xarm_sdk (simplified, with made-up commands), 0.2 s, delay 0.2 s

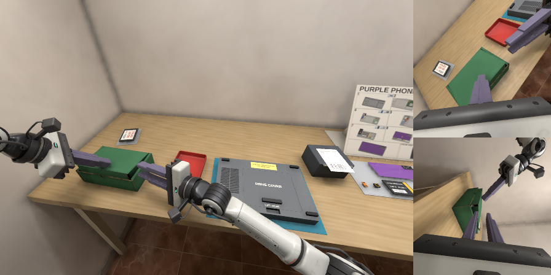R 518 142 105, 58 81 -12, 29 -7 95, 24. L 564 270 108, 45 -42 -79, -84 -50 -21, 0. Base. Head -8 38. Camera 155 -12 499, 78 -11 -61, -14 -99 0
right.set_servo_cartesian([518.2, 141.8, 104.8, 96.9, -16.1, 142.4])
right.set_gripper_position(157)
left.set_servo_cartesian([563.5, 270.3, 108.0, -165.1, -35.1, -68.1])
left.set_gripper_position(0)
base.move(0.0, 0.0, 0.0)
head.move(-8.0, 37.9)

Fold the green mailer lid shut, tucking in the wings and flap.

right.set_servo_cartesian([517.2, 139.6, 105.3, 96.8, -16.1, 142.5])
left.set_servo_cartesian([557.9, 272.7, 80.5, -165.1, -35.0, -68.2])
base.move(0.0, 0.1, 0.0)
head.move(-8.1, 38.0)
